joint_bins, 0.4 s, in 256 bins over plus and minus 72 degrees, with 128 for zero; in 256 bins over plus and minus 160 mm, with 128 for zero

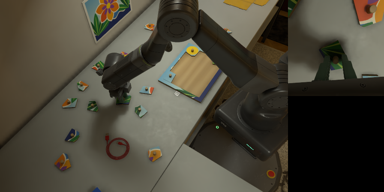R joints 47 57 77 0 46 14, 398 -453 23, 0 0 -100, -87 -50 0, 24. Torso joints 468. Base. Camera 653 114 937, -30 -47 -83, -77 63 -8

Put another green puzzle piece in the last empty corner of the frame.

128 128 128 128 128 128 0 128 128 128 128
